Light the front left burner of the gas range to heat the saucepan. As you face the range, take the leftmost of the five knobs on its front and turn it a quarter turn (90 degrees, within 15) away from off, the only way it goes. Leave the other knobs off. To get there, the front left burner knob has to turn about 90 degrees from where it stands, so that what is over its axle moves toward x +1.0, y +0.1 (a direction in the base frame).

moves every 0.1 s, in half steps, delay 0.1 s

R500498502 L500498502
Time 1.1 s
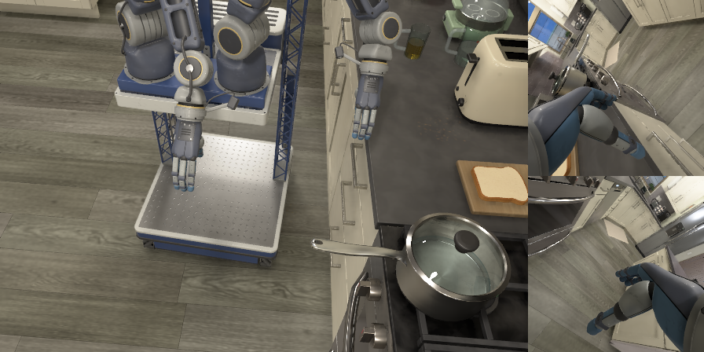C549 R469684414500600500485500401081t513490603i518589604m503590605r489590602e447582495 L564682455500600500516500599081t513510603i518411604m503411605r489410602e520577504

hold
R498498502 Le506500516
Le510500523
Le510500523
L498498502e510500521
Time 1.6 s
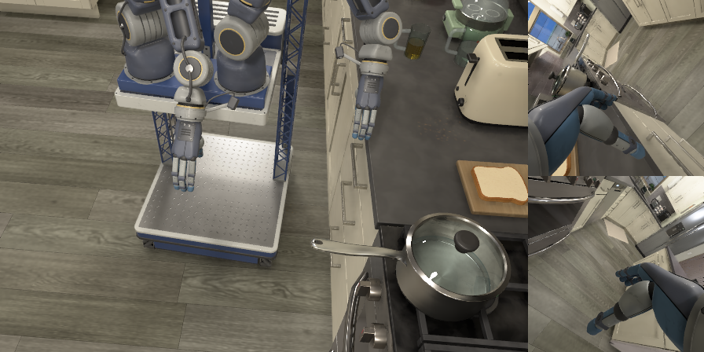C549 R469684414500600500485500401081t513490603i518589604m503590605r489590602e447582495 L565682455500600500516500599081t513510603i518411604m503411605r489410602e521578506

Le510500521
Le512502521
Le512502523
Le512504523
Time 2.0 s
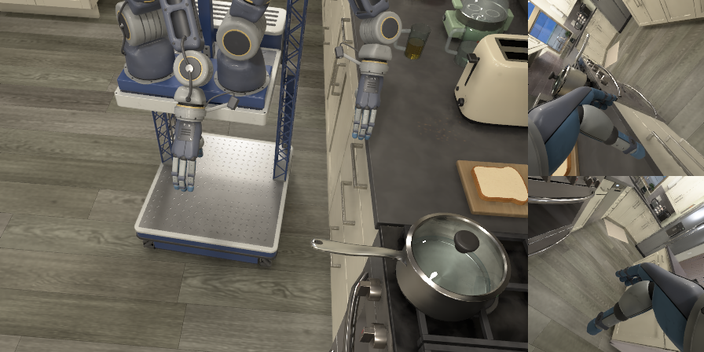C549 R469684414500600500485500401081t513490603i518589604m503590605r489590602e447582495 L564682455500600500516500599081t513510603i518411604m503411605r489410602e523578511

Le512504523
Le513504525
L498498500t500496501i500504501m500505500r500505500e512504523
R492498505 L493498493502500498500t500489501i500512501m500512500r500512500e505502510
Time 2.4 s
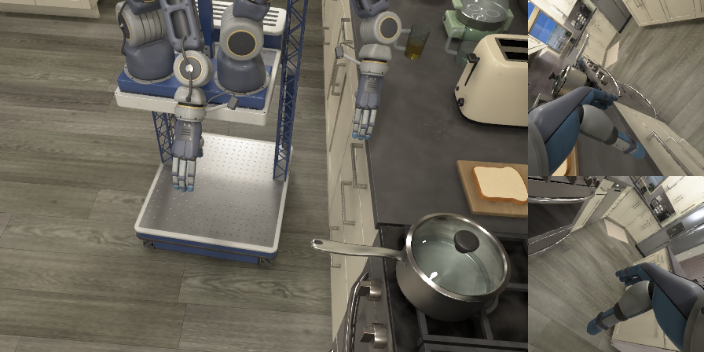C549 R469684414500600500485500401081t513490603i518589604m503590605r489590602e447582495 L564682455500600500516500599081t513510603i518411604m503411605r489410602e526578516

R485498506 L488498483508502495500i500513501m500512500r500512500
R475498507 L477496468513504491500t500488500i500511500m500512500r500512500
R463498508 L465496453517502486500t500489500i500510500m500512500r500512500
R453498509 L456494444520502482500t500497500i500501500m500501500r500506500
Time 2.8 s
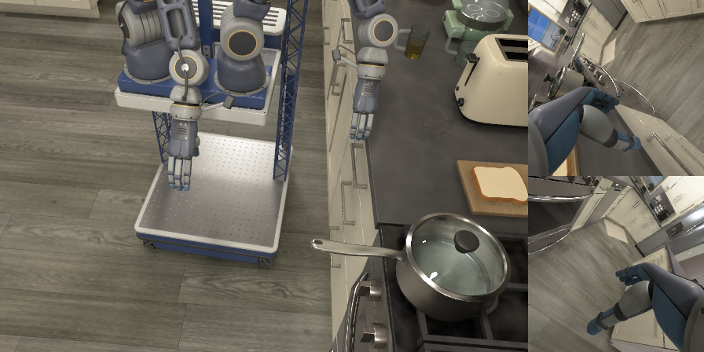C549 R466684415500600500485500401081t513490603i518589604m503590605r489590602e446581496 L562682451504600506517494598062t513499605i518425606m503424605r490423602e525578514

R449498509 L453494439522504480500t500488500i500506500m500503500r500506500
R447498512 L453492437522506480500t500496500i500504500m500504500r500503500
R445498512 L451494439522504478500i500504500m500505500
R445498512 L454496440518504476500t500495499i500503499
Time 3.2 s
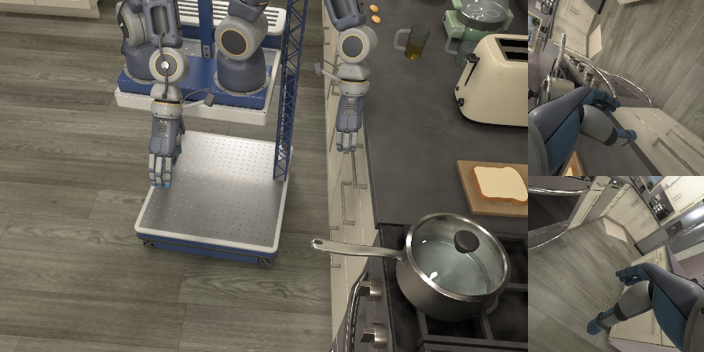C549 R457684416500600500485500401081t513490603i518589604m503590605r489590602e443579498 L554681440516597519518478596048t513490605i518430606m503428605r490431602e517577503

R447498512 L454498440515504474500t501484497i500509499m500504499
R447498510 L456502444513504472500t500501500i500500499m500501500
R447498510 L458506448509504471500i500497500
R447498510 L463512456505504469500t499509501
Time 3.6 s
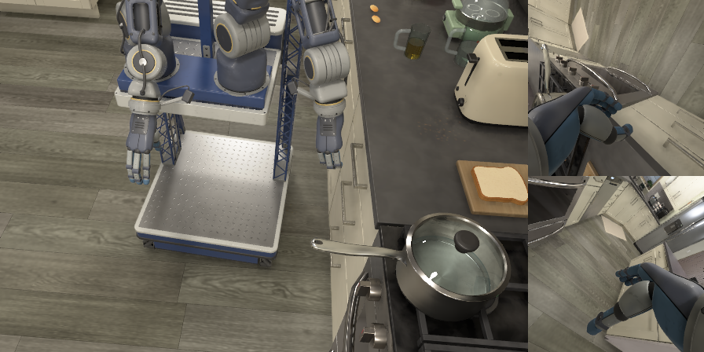C549 R443684418500600500485500401081t513490603i518589604m503590605r489590602e440578500 L544681425537587532514461591031t513480603i518438605m503434605r490433602e508578492

R447500512e478496502 L466518459501506470500
R447500512e462496500 L468524463497506468500t500501500e451516451
R449498509 L470530467495508468500e444522447
R453498509 L476536466493508469500
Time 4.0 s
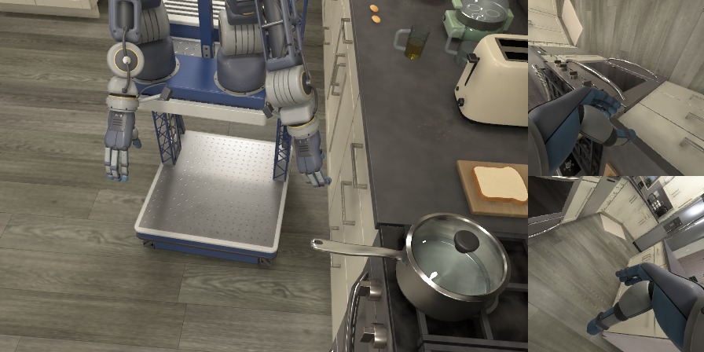C549 R432684420500600500485500401081t513490603i518589604m503590605r489590602e434577501 L537684416557576532508457590042t512488604i518433605m503434605r490433602e498580481

R461498508 L480542466491508469500
R471498507 L484546463489510469500
R482498504 L490546459485510467500
R492500503 L497544450482510466500
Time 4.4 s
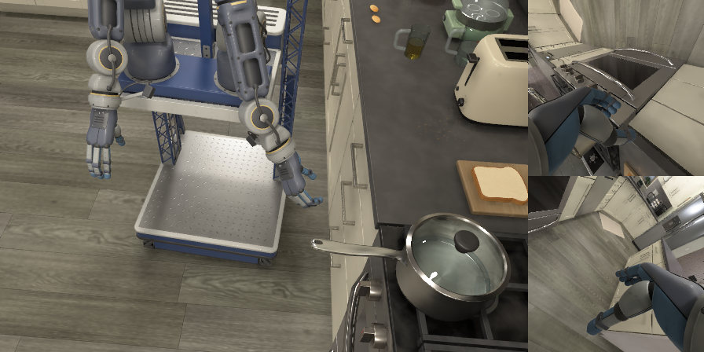C549 R423684421500600500485500401081t513490603i518589604m503590605r489590602e426576501 L533693408575562523504461592042t512488604i518433605m503434605r490433602e482589467

R498500502 L502544443480510466500
L506544439481508468500
L511544434481508468500
L519542428481508468500
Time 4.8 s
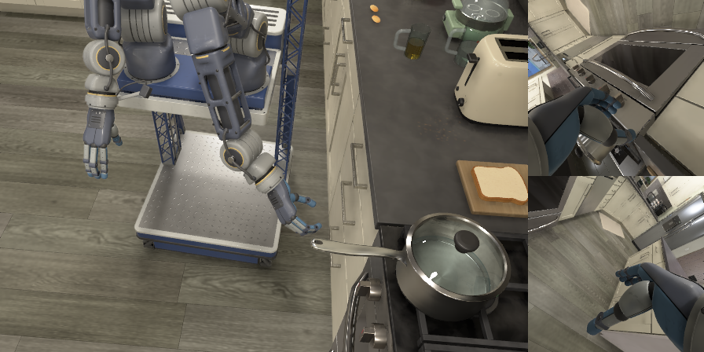C549 R422684421500600500485500401081t513490603i518589604m503590605r489590602e425576501 L534703395589543511502472596042t512488604i518433605m503434605r490433602e472604452

R500498502 L524540423479508468500
L528538421479508468500
L530538420481510470500
L531534428481510472500
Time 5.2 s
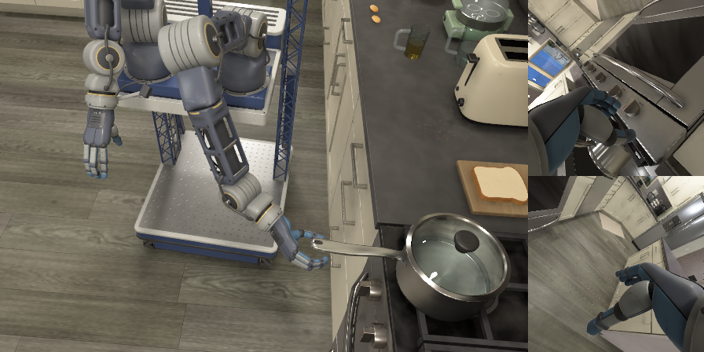C549 R422684421500600500485500401081t513490603i518589604m503590605r489590602e425576501 L538710380597524502502485599042t512488604i518433605m503433605r490433602e470626439

L528530439483508476500
L522520458486506481500
L513512474491504487500
L507504489
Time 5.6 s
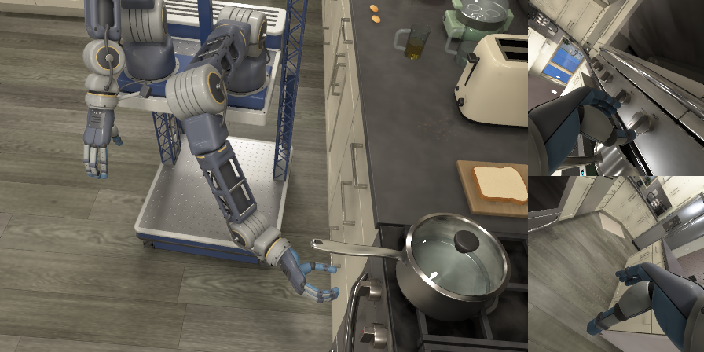C549 R422684421500600500485500401081t513490603i518589604m503590605r489590602e425576501 L545717364600503494506498600042t512488604i518433605m503433605r490433602e472647432

hold
hold
hold
hold
hold
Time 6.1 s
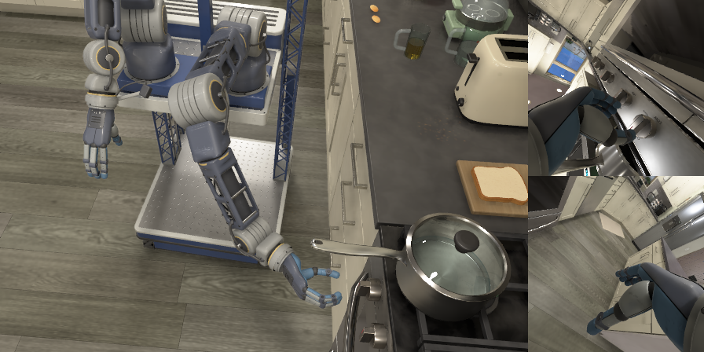C549 R422684421500600500485500401081t513490603i518589604m503590605r489590602e425576501 L546718363600500493507500600042t512488604i518433605m503433605r490433602e473650431

R500498504 L500496502
hold
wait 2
L510498501t500495500i500505500m500505500r500505500
L520500500
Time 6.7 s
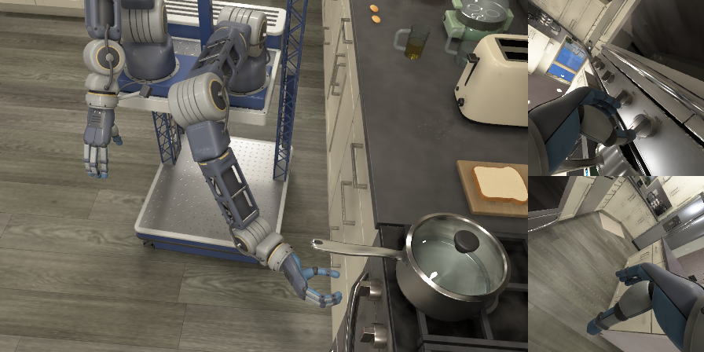C549 R422684422500600500485500401081t513490603i518589604m503590605r489590602e425576501 L546718363600500493507500600042t512488604i518433605m503433605r490433602e473650431

L534502500t500495500i500505500m500505500r500505500
L544504497t500496500i500504500m500505500r500505500
L544502497t500496500i500504500m500505500r500505500
L540498500t500496500i500504500m500505500r500505500
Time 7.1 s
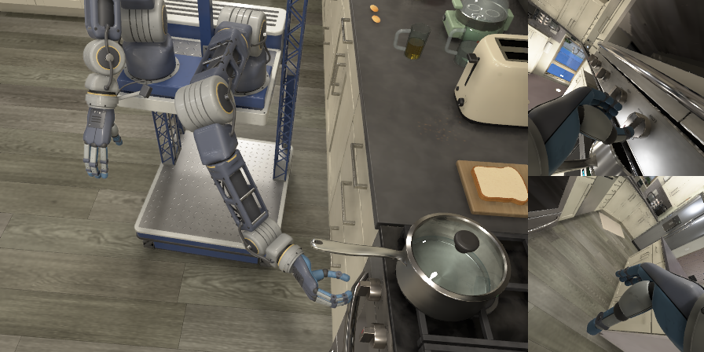C549 R422684422500600500485500401081t513490603i518589604m503590605r489590602e425576501 L553719362600500493507500600031t513483604i518439605m503440605r490439602e477651430

L528498499t500496500i500504500m500505500r500505500
L520498500t500496500i500504500m500505500r500505500
Lt500496500i500504500m500505500r500505500
Lt500496500i500504500m500505500r500505500
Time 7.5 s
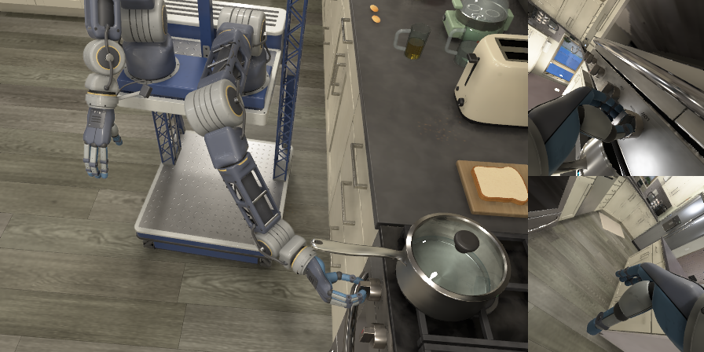C549 R422684422500600500485500401081t513490603i518589604m503590605r489590602e425576501 L559719362600500493507500600021t513478605i518444605m504446605r490445602e481653430

L500498502t500496500i500504500m500505500r500505500
Lt500495500i500504500m500506500r500505500
Lt500495500i500504500m500501499r500506500
Lt499500500i500504500m500500499r500500499
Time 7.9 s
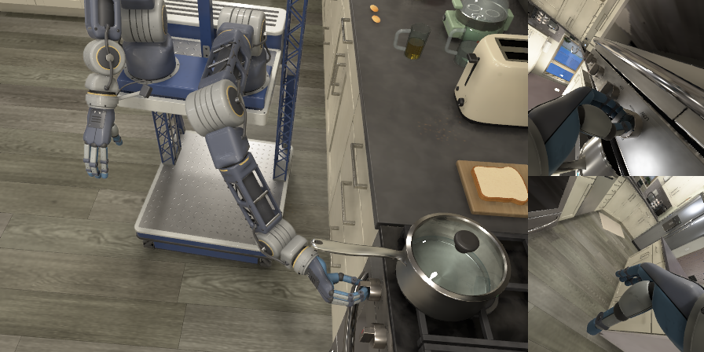C549 R422684422500600500485500401081t513490603i518589604m503590605r489590602e425576501 L560719361600500493507500600012t513474605i518449605m503451606r489450603e481653430

Li500505500
Lt500492498i500502499m500503499r500503499
Lt502481494i500508497m500507498r500503499
Lt503472488i499514493m500510496r501504499
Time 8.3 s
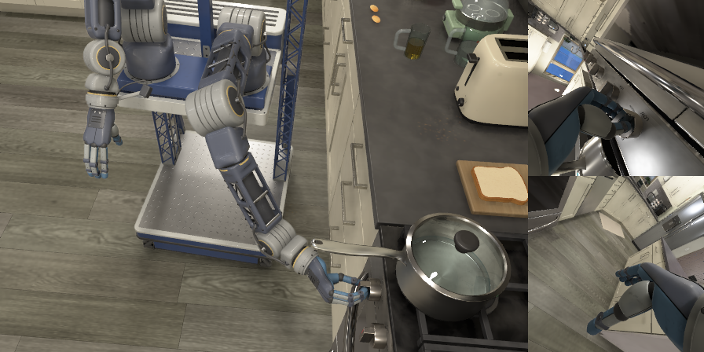C549 R422684422500600500485500401081t513490603i518589604m503590605r489590602e425576501 L560719361600500493507500600011t512473605i518451606m503450606r489450602e481653430

Lt504471486i499516493m501510495r501506498
Lm501511495
hold
L500498502506500499500
L500498504514500499500
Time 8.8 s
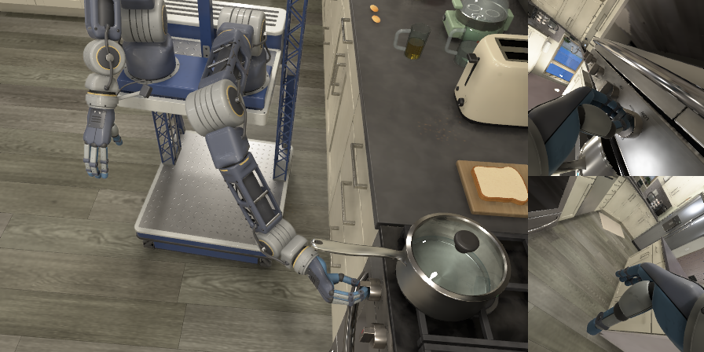C549 R422684422500600500485500401081t513490603i518589604m503590605r489590602e425576501 L560719362600500493507499600007t513471604i519451605m504451606r489451603e481653430

L500498504526500497500
L500500504536500498500
L501500506542498498500
L501500506546498497500t500473487i498518492e488480505
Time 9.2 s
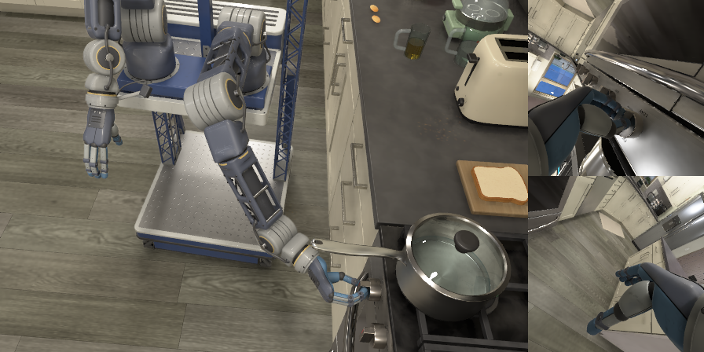C549 R422684422500600500485500401081t513490603i518589604m503590605r489590602e425576501 L560719362600500493507477597007t515470604i519450606m503452605r490454602e481649430

L501500506546500497500
L501500508546500497500
L501498508546498497500
R500496502 L501498508546498497500
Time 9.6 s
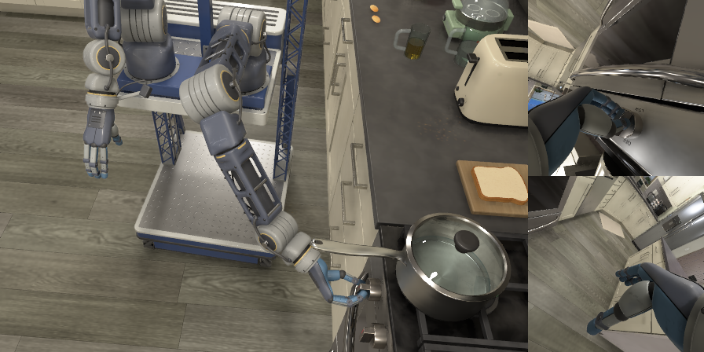C549 R422684422500600500485500401081t513490603i518589604m503590605r489590602e425576501 L560719362600500493506449586007t515470604i516450605m503452605r490454602e479645431

L501498506546500497500
L501498506546500497500
L501496508546500497500
L501496506546498497500t499473487
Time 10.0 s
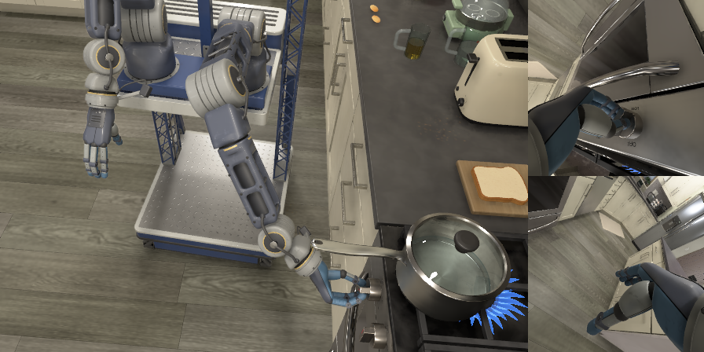C549 R422684422500600500485500401081t513490603i518589604m503590605r489590602e426576502 L560718363600500493505421561007t515470604i516450605m503452605r490455602e482642431

L501496506546498497500
L501496506546498497500
L501496506546500497500
L501496506544500497500
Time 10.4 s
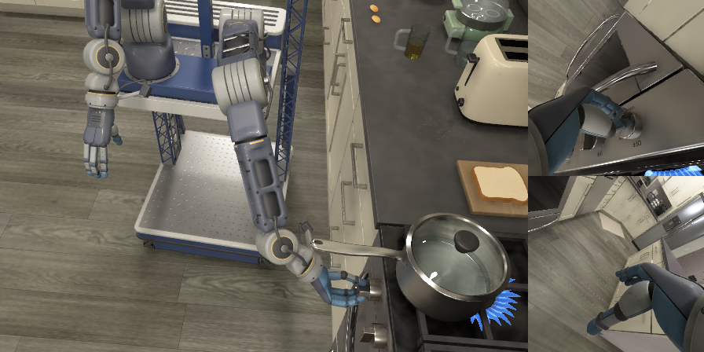C549 R422684422500600500485500401081t513490603i518589604m503590605r489590602e426576502 L560718363600500493503405531007t514470604i516450605m503452605r490455602e494640431

L501496506540498498500t498473487
L499496506534498496500
L501496506526500497500
L500498504516500498500
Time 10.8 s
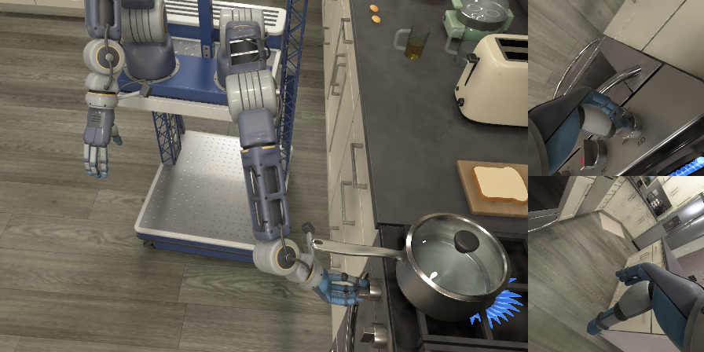C549 R422684422500600500485500401081t513490603i518589604m503590605r489590602e426576502 L560718363600501493501400506007t514470604i516450605m503452605r490455602e499645430

L500498504508498499500
hold
hold
L500498504504500498500t497473487
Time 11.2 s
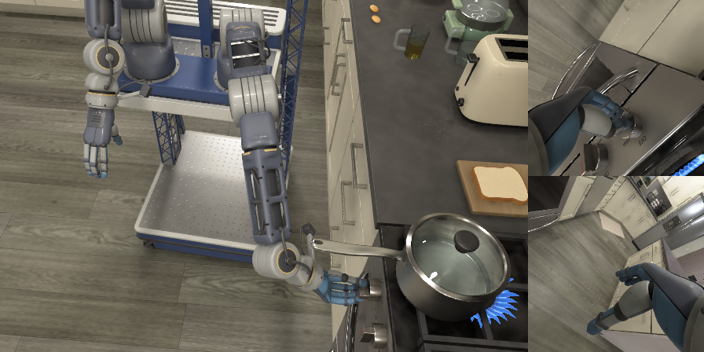C549 R422684422500600500485500401081t513490603i518589604m503590605r489590602e426576502 L560718363600501493501400498007t514470604i516450605m503452605r490455602e500647430

L500498504508500499500
L500498504514500499500
L500496504518500498500
L500496504518498498500
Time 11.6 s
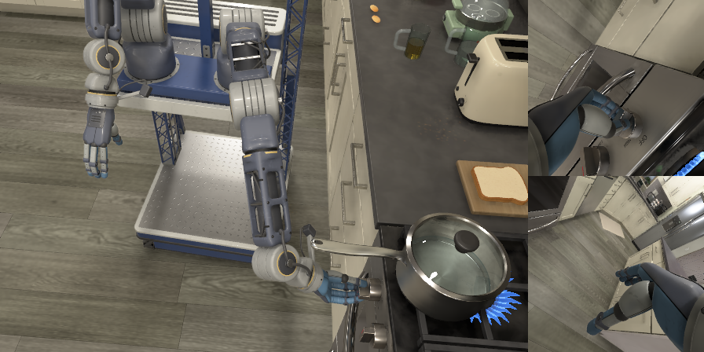C549 R422684422500600500485500401081t513490603i518589604m503590605r489590602e426576502 L560718363600501493500400490007t513470604i516450605m503452605r490455602e501649430

L500496504516498498500
L500498504512500499500
L500498504508500499500
hold
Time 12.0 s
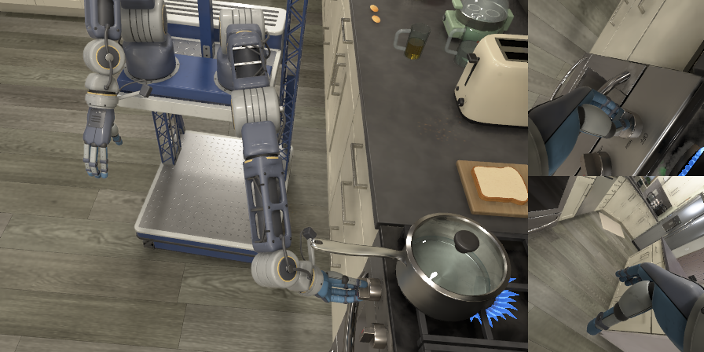C549 R422684422500600500485500401081t513490603i518589604m503590605r489590602e426576502 L560717363600501493499402480007t513471604i516450605m503452605r490454602e502654429

hold
L498498504t498479491i500514494m501508496r500501500
L494498505t499493498i500505499m500503499
L490498503t500501500i500499500m500499500r500499500
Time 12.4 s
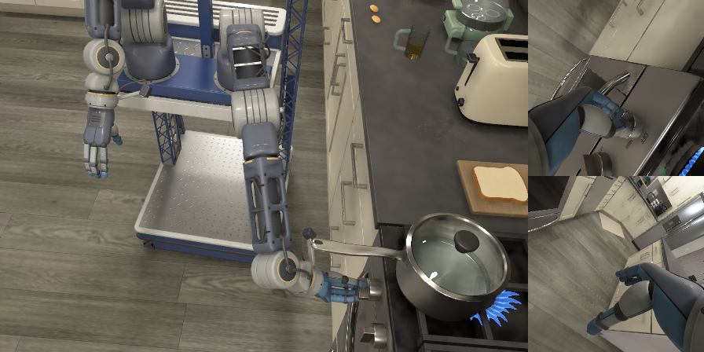C549 R422684422500600500485500401081t513490603i518589604m503590605r489590602e426576502 L560717363600501493499402479007t513471604i515450605m504452605r490454602e502655429

L484498504t500503500i501497500m500497500r500497500
L470498505t500504500i500495500m500495500r500494500
L456496505t500515499i500484499m500486499r500486500
L446496506t500521499i501481500m500482500r500481501
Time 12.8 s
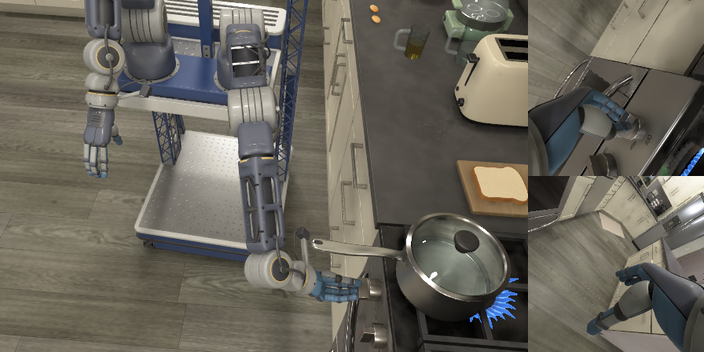C549 R422684422500600500485500401081t513490603i518589604m503590605r489590602e426576502 L555718364600501493499402479016t513476605i516446605m503448606r489450602e500654429

L436496505t500516500m500486500
L436498507m500489500r500489500
L440498506i501498500r500493499
L452498505
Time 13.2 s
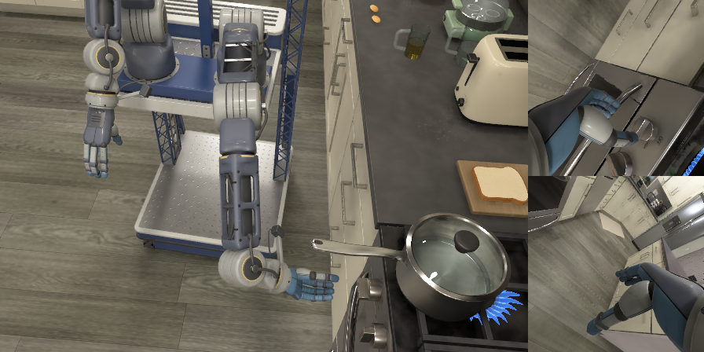C549 R422684422500600500485500401081t513490603i518589604m503590605r489590602e426576501 L544717365600501493499402479050t513493605i517429605m503432605r489433603e493651429

L466498504r500497500
L482498504
hold
hold
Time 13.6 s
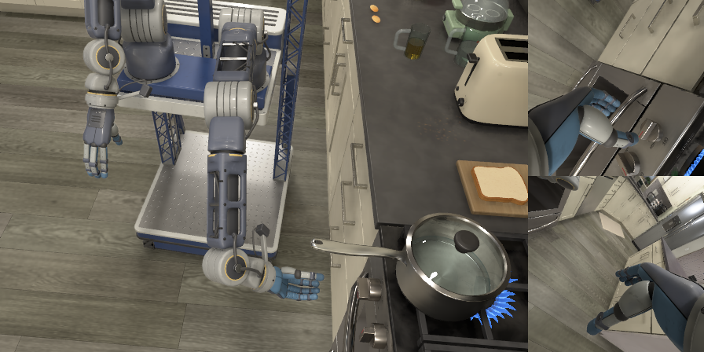C549 R422684422500600500485500401081t513490603i518589604m503590605r489590602e426576501 L536717365600501493499402479053t513494605i518428605m503428605r489427602e488650429

hold
hold
hold
hold
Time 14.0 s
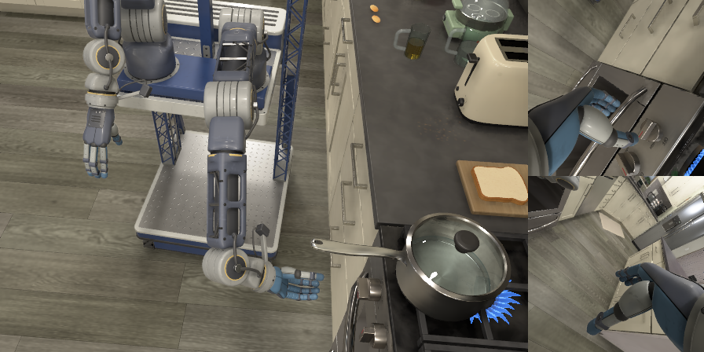C549 R422684422500600500485500401081t513490603i518589604m503590605r489590602e426576502 L536717365600501493499402479053t513494605i518428605m503428605r489427602e488650429

hold
hold
hold
hold
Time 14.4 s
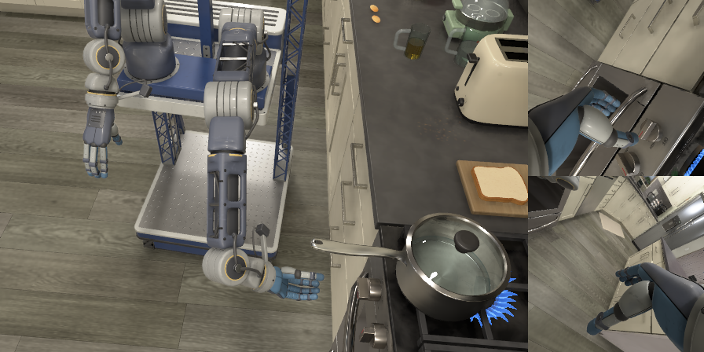C549 R422684422500600500485500401081t513490603i518589604m503590605r489590602e426576502 L536717365600501493499402479053t513494605i518428605m503428605r489427602e488650429

done
